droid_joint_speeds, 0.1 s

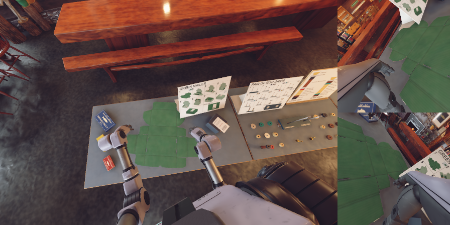R joints -35 -7 122 -4 -58 -15, 245 -251 927, -14 -11 -98, 98 15 -16, 96, tips 15 -12 123, 26 105 124, 5 106 125, -16 106 122, -40 102 103. L joints 5 -7 92 10 -74 -49, 467 186 927, -5 17 -98, -69 70 16, 96, tips 15 12 123, 26 -105 124, 5 -106 125, -16 -106 122, -40 -102 103. Torso joints 662. Base. Head -25 68. Camera 211 -24 1750, 33 -16 -93, -42 -91 0

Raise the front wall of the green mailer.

[0.05, 0.14, -0.54, 0.05, 0.48, 0.12, 0.00, 0.000, 0.000, 0.000, 0.000, 0.000, 0.000, 0.000, 0.000, 0.000, 0.000, 0.000, 0.000, 0.000, 0.000, 0.000, -0.01, 0.02, -0.49, 0.05, 0.49, -0.10, 0.00, 0.000, 0.000, 0.000, 0.000, 0.000, 0.000, 0.000, 0.000, 0.000, 0.000, 0.000, 0.000, 0.000, 0.000, 0.000, 0.001, 0.000, 0.000, 0.00, 0.00, 0.00]
